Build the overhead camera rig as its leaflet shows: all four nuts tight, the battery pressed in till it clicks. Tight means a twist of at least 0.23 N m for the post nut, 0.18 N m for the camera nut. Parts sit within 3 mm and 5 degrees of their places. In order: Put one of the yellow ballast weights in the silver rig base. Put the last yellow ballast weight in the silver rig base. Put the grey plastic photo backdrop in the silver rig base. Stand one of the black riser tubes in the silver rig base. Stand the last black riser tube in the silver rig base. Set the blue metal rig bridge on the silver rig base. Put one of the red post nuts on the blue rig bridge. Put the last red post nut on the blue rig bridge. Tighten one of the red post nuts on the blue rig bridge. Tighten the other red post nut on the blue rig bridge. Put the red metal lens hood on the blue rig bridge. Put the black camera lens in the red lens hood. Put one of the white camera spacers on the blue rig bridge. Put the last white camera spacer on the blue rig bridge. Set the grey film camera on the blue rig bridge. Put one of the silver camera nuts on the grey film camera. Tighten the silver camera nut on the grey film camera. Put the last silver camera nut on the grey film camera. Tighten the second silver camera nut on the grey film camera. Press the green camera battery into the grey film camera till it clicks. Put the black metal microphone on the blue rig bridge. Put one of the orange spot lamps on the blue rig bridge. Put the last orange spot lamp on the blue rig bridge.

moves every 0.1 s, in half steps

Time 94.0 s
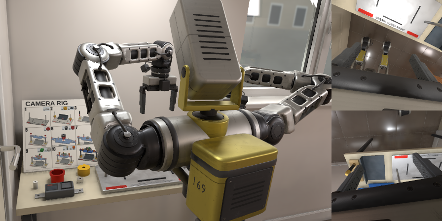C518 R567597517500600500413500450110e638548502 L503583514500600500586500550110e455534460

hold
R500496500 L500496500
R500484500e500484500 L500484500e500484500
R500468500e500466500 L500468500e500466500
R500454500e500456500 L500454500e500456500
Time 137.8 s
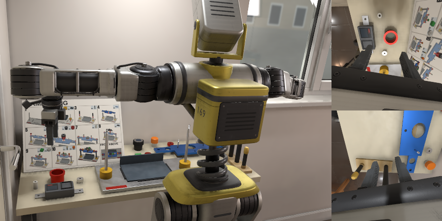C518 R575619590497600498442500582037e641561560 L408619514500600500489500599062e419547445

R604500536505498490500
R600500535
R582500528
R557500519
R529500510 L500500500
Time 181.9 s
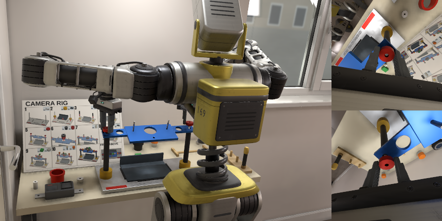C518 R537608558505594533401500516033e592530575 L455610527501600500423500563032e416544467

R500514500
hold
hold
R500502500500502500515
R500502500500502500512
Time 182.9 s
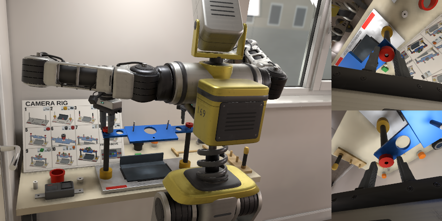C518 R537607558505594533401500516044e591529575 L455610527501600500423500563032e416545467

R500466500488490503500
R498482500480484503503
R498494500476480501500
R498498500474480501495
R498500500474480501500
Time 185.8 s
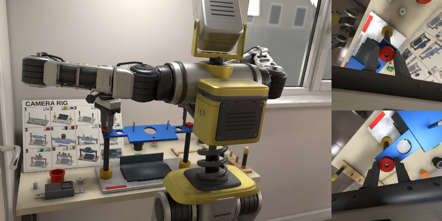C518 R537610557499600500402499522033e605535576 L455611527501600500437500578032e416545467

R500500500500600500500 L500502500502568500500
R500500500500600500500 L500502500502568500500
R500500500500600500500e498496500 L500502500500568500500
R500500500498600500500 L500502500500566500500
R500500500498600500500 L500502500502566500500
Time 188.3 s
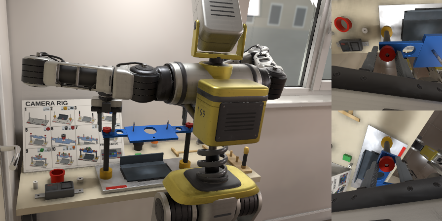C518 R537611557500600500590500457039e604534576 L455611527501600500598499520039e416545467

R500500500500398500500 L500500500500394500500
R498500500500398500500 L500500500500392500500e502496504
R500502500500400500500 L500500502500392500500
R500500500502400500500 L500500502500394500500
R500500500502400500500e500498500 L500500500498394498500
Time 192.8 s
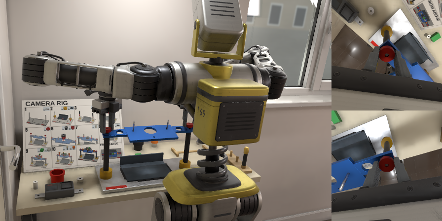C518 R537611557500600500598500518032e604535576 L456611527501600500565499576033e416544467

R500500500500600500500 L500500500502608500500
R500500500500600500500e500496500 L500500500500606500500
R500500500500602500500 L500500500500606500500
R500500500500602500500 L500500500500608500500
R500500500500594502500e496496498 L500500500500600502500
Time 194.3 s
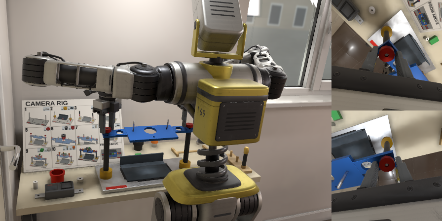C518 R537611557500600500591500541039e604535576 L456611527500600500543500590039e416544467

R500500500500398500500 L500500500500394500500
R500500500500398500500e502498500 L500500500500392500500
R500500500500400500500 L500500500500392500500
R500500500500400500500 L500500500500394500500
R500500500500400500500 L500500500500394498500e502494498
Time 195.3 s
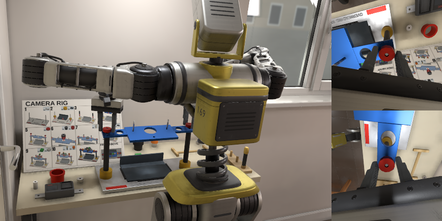C518 R537611557500600500430500571039e604536576 L456611527501600501400501498039e416545467

R500500500500400500500 L500500500500394500500
R500500500500400500500 L500500500498392500500
R500500500500398500500 L500500500498392500500e500496500
R500500500500398500500 L500500500500394500500
R500500500502400500500e500496500 L500500500500394500500
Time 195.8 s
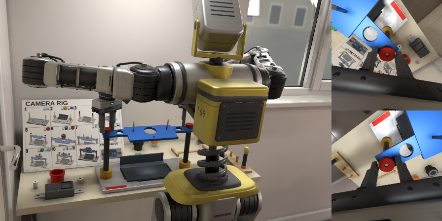C518 R537611557500600500401500483039e605536576 L456611527500600500449500414039e416545467

R500500500502408500500 L500502500500400498500
R500500500500442498500 L500500500500438500500
L500500500500478500500
R500500500500496500500
hold
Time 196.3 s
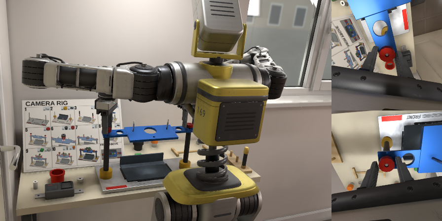C518 R537611557500600500414500449039e604536576 L456611527501600501485501401039e416546467

hold
R500500500500544500490 L500500500500546500490
R500500500500586500500 L500500500500592500500
R500500500500600500500e500496500 L500500500500606500500e500494502
R500500500500602500500 L500500500502606502500
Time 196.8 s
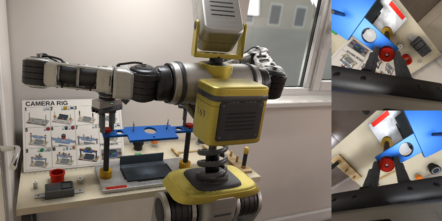C518 R537611557500600500400500508032e604536576 L456611527501600500429501430033e416545467

R500500500500602502500 L500500500502608500495
R500500500500600502496e504500500 L500500500500608500500
R500500500500600500500 L500500500500606500500
R500500500500602500500e500498500 L500500500502606500500
R500500500500602500500 L500500500502608500500
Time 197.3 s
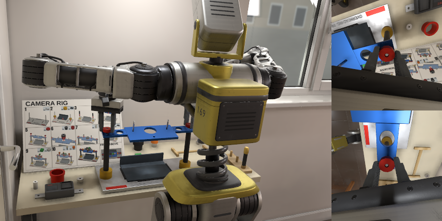C518 R537611557500600500442500581032e604536576 L456611527501600500401501514033e416545467

R500500500500600500500e500496500 L500500500500608500500e500494502
R500500500500600502500 L500500500500606500500
R500500500500600500500 L500500500502606500500
R500500500498602500500e502498500 L500500500502608500500
R500500500500602500500 L500500500500608502500
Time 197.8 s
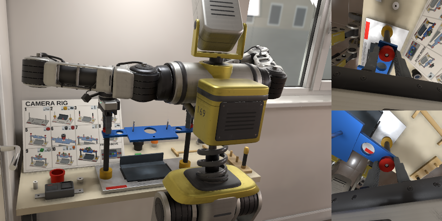C518 R537611557500600500542500591032e604535576 L456611527501600500470500595033e416545467

R500500500500600500500 L500500500500608502500
R500500500500600500500e500496500 L500500500502608500500e502494498
R500500500500602500500 L500500500502606500500
R500500500500602500500 L500500500500606500500
R500500500500600500500 L500500500500608500500
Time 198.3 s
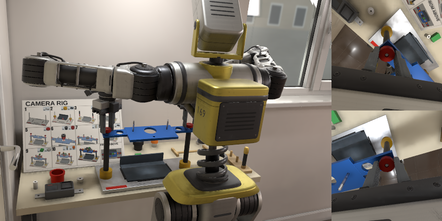C518 R537611557500600500598500518032e604535576 L456611527501600500565499576033e416544467

R500500500500600500500e500496500 L500500500502608500500
R500500500500602500500 L500500500502606500500
R500500500500602500500 L500500500500606500500
R500500500500600502500e496496498 L500500500500608500500e502494502
R500500500500594502500 L500500500502600500500
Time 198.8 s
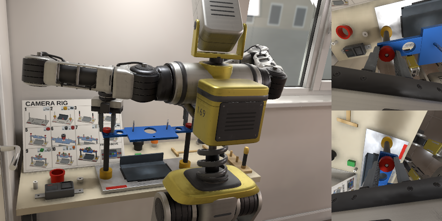C518 R537611557500600500577500437032e604534576 L456611527501600500600499494033e416544467

R498500500500558500500 L500500500502562500500
R498500500500512500514 L500500500500514500515
R498500500500460500507 L500500500500458500507
R500500500500420500500 L500500500500414500500
R500500500500402500500 L500500500498396500500
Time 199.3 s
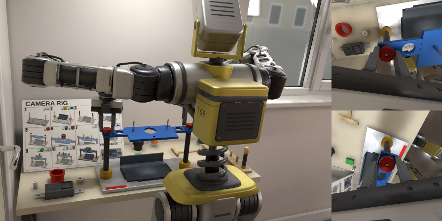C518 R537611557500600500586500449039e604535576 L456611527501600501599499510033e416545467

R500500500500400500500e500496500 L500500500498394500500e502496504
R500500500500400500500 L500500500500392500500
R500500500500398500500 L500500500500392500500
R500500500500398500500 L500500500500394498500
R500500500500400500500e500498500 L500500500500394498500
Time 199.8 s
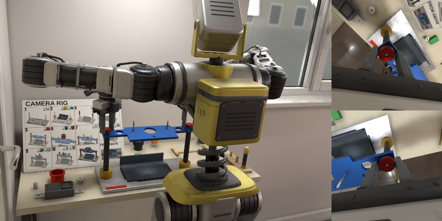C518 R537611557500600500591500542039e604535576 L456611527501600501544499590040e416545467

R500500500500400500500 L500500500498392500500
R500500500500400500500 L500500500498392500500e500496502
R500502500500400500500 L500500500500394500500
R500502500500398500500 L500500500500394500500
R500500500500398500500 L500500500500394500500
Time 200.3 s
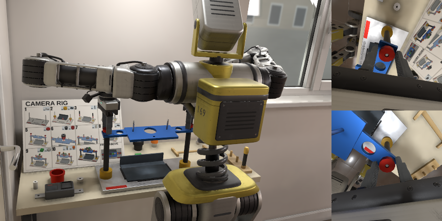C518 R537611557500600500518500598039e604535576 L456611527501600500446500584040e416545467

R502500500500400502500e502496498 L500500500500392500500e502496500
R502500500500400500500 L500500500500392500500
R500498500500400500500 L500500500500394500500
R498500500500400500500 L500500500500394498500
R500500500500400500500 L500500500500392498500
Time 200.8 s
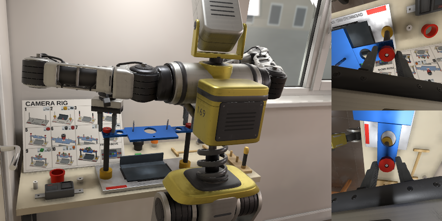C518 R537611557500600500430500571039e604536576 L456611527501600501400501498040e416545467

R500500500500398500500e500498500 L500500500498392500500e500496502
R500500500500398500500 L500500500498394500500
R500500500500400500500 L500500502500394500500
R500500500500400500500 L500500500500394500500
R500500500500400500500e500496500 L500500500500394500500
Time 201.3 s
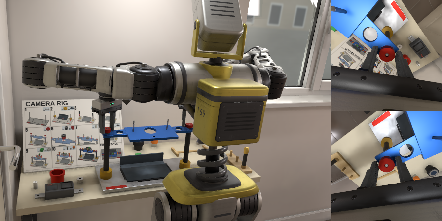C518 R537611557500600500401500483039e604536576 L456611527500600501449501414040e416546467

R500500500502406500500 L500500500498400500500
R500500500502442500500 L500500500498438498500
R500500500500480500500 L500500500500478500500
L500500500
hold
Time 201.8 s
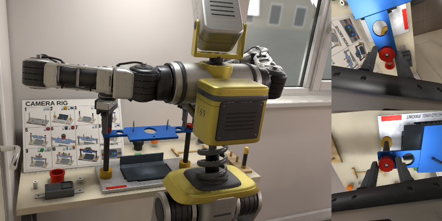C518 R537611557500600500414500450039e604536576 L456611527500600500485500401040e416546467

R500500500500508500490 L500500500500508500489
R500500500500542500500 L500500500500546500500
R500500500498580500500 L500500500500586500500e502494500
R500500500498598500500 L500500500500604500500
R500500500500602500495e500498500 L500500500500608500496
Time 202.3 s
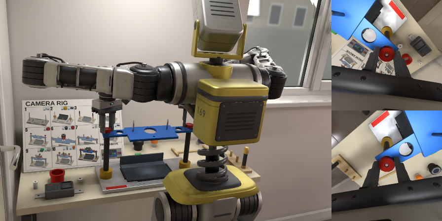C518 R537611557500600500400500508033e604536576 L456611527500600500429500430032e416545467

R500500500500602500500 L500500500502608500500
R500500500500600500500e500496500 L500500500502606500500
R500500500500600500500 L500500500500606500500
R500500500500600500500 L500500500500608500500
R498500500500602500500e498496500 L500500500500608500500e502496498
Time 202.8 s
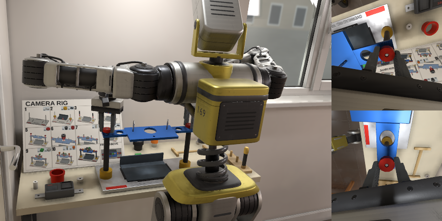C518 R537611557500600500449500586033e604536576 L456611527500600500403500524032e416546467

R498500500500602500500 L500500500500606500500
R498500500500600500500 L500500500502606500500
R498500500500600500500 L500500500502608500500
R498500500500602502500e502498500 L500500500500608500500e502494500
R498500500500602502500 L500500500500608500500
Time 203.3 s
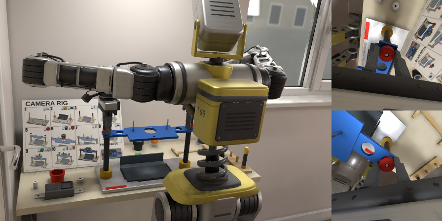C518 R537611557499600500542500591033e604535576 L456611527501600500470500595032e416545467

R500500500500600500500 L500500500502606500500
R500500500500600500500e500498500 L500500500502606500500
R500500500500602500500 L500500500502608502500
R500500500500602500500 L500500500502608502500
R500500500500600500500e498494500 L500500500500608500500e502494500
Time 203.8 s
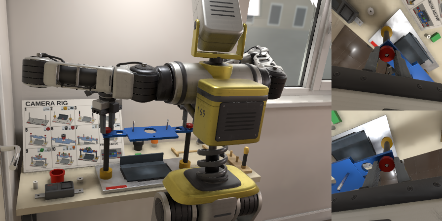C518 R537611557500600500598500518033e604535576 L456611527500600501566499576032e416545467

R500500500500600500500 L500500500500606500500
R500500500500602500500 L500500500500606500500
R500500500500602500500 L500500502500608500500
R500500500500600500500e500496500 L500500502502608500500
R500500500500594502500 L500500502502600500500
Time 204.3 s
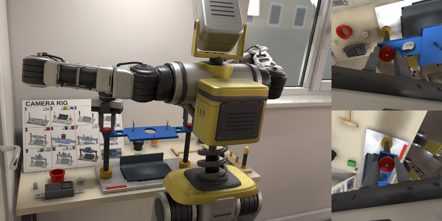C518 R537611557500600501571500430033e604535576 L456611527501600500599499484032e416545467

R498500500500558502500 L500500500500562500500
R500500500500512500514 L500500500500514500514
R500500500500460500507 L500500502500458500507e500494500
R500500500500420500500 L500500500500414500500
R500500500500402500500e502498500 L500500500500396500500
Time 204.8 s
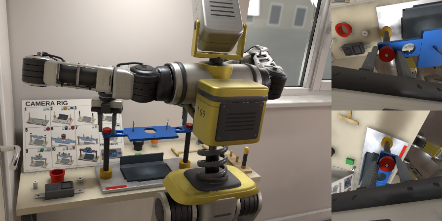C518 R537611557499600500586501449040e604535576 L456611527501600501599499510039e416544467

R500500500500400500500 L500500500500394500500
R500500500500400500500 L500500500500392500500
R500500500500400500500 L500500500498392498500
R500500500500398500500e498496500 L500500500498394498500e502496498
R500500500500398500500 L500500500500394500500
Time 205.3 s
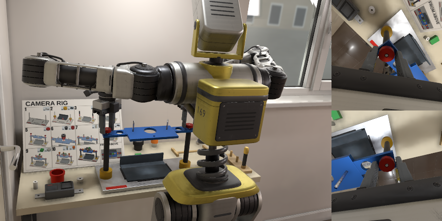C518 R537611557499600500591501542040e604535576 L456611527501600500544499590039e416545467

R500500500502400500500 L500500500500392500500
R500500500502400500500 L500500500500392500500
R500500500500400500500 L500500500500394500500
R500500500500400500500e500498500 L500500498498394500500e502496498
R500500500500400500500 L500500500498392498500
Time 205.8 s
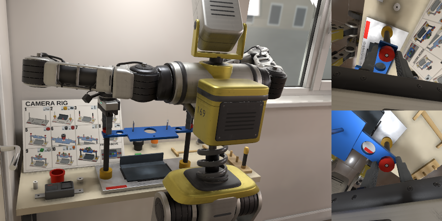C518 R537611557499600500519500598040e604535576 L456611527501600500446500584039e416545467

R500500500500398500500 L500500502500392500500
R500502500500398500500 L500500500500394500500
R500500500500400500500e500498500 L500500500500394500500e502498498
R500500500500400500500 L500500500500394500500
R500500500500400500500 L500500500500394500500
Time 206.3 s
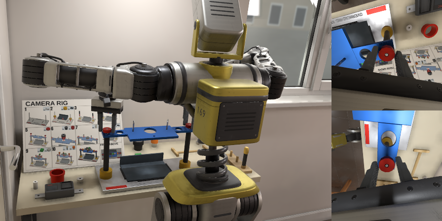C518 R537611557499600500437500578040e604536576 L456611527501600501400500509039e416545467

R500500500502400500500 L500500498500392500500
R500500500502398500500e498496500 L500500500498392500500e500498500
R500500500500398498500 L500500500498394498500
R500500500500400498500 L500500500500394500500
R500500500500400500500 L500500500500392500500
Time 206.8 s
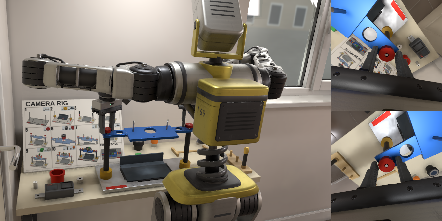C518 R537611557500600500400500493040e604536576 L455611527501600500441501420039e416546467

R500500500500406500500e500498500 L502500500500400500500e500496502
R500500500500442500500 L500500500500438500500
R500500500500480500500 L500500500
hold
hold
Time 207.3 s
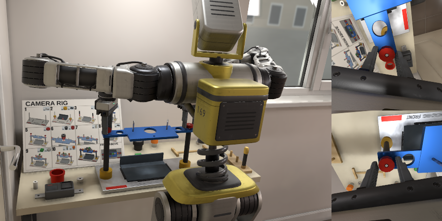C518 R537611557500600500414500450040e604536576 L456611527500600501485501401039e416545467

R500500500500544500489 L500500500500546500490
R500500500500586500500 L500500500500590500500
R500500500500600500500e502496500 L500500500500604500500
R500500500500600500500 L500500500500606500500
R500500500500600500500 L500500500500608500500e502494504
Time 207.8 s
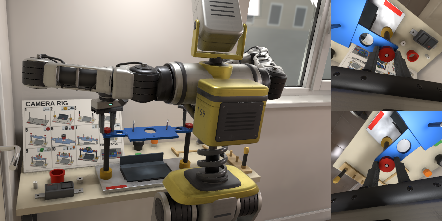C518 R537611557500600500404500527033e604536576 L456611527501600500416501446033e416546467

R500500500500602502495 L500500500502608500494
R500500500500602502500 L500500502502608500500
R500500500500600500500e500496500 L500500502502608500500
R500500500500600500500 L500500500502606500500
R500500500500602500500 L500500500502606500500
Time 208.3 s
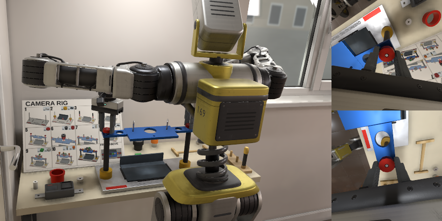C518 R537611557500600500467500594033e604535576 L456612527501600501410501543033e416545467

R500500500500602500500 L500500500500608500500
R500500500500600500500e500496500 L500500500500608502500e500494504
R500500500500600502500 L500500500502606502500
R500500500500600502500 L500500500502606500500
R500500500500602500500e500496500 L500500500500608500500
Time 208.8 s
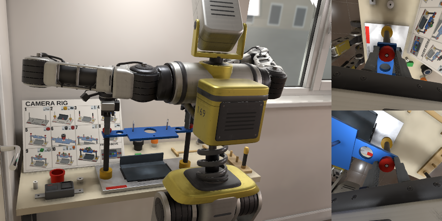C518 R537611557499600500558500581033e604536576 L456612527501600500489500599033e416545467

R500500500498602500500 L500500500500608500500
R500500500498600500500 L500500500500606500500e500492500
R500500500500600500500 L500500500502606500500
R500500500500602500500e500498500 L500500500502608500500
R500500500500602500500 L500500500502608500500
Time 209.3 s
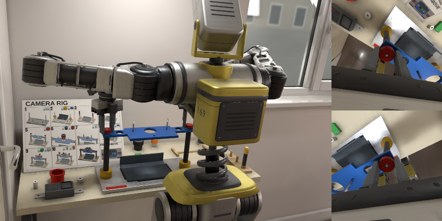C518 R537612557500600500600500498033e604535576 L456612527501600500579499561033e416544467

R500500500500600500500 L500500500502608500500
R500500500500600500500e500496500 L500500500500606500500
R500500500500602500500 L500500500500606500500
R500500500500594500500 L500500500502600500500
R498500500500558500500 L500500500502562500500
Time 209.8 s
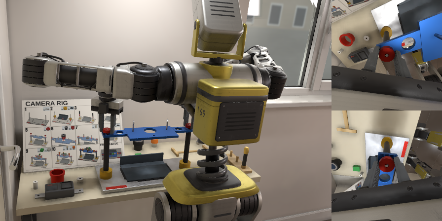C518 R537612557500600500561500421033e604535576 L456612527501600501596499471033e416545467

R498500500500514500515 L500500500500514500514
R498500500500460500506 L500500500500458500506e502496504
R500500500500418500500 L500500500500414500500
R502500500500402500500e504498500 L500500500500396500500
R502500500500400500500 L500500500498394500500
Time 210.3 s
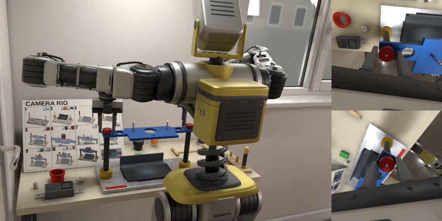C518 R537612557500600500594500466039e604535576 L456612527500600501595499530039e416545467

R500500500500400500500 L500500500498394500500
R500500500500400500500e500498500 L500500500500394500500e502496498
R500500500500400500500 L500500500500392500500
R500500498500398500500 L500500500500392498500
R500500500500398500500 L500500500500394498500
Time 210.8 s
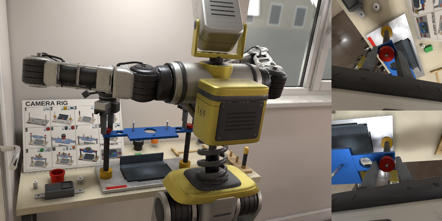C518 R537612557500600500581500558039e604535576 L456612527501600500524499597039e416545467

R500500500500400500500e502498500 L500500500500394500500
R500500500500400500500 L500500500500392500500e502498502
R500500500500398500500 L500500500498392500500
R500500500500400500500 L500500500500394500500
R500500500500400500500 L500500500500394500500
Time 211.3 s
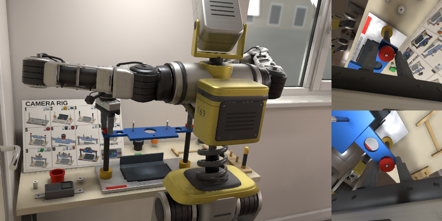C518 R537612557500600500499500600039e604536576 L456612527500600501430500572039e416545467

R500500500502398500500e498496500 L500500500500394500500e502496498
R500500502502398500500 L500500500500392498500
R500500500500400500500 L502500500500392498500
R500500500498400500500 L500500500498394500500
R500500500500400500500e502498500 L500500500498394500500
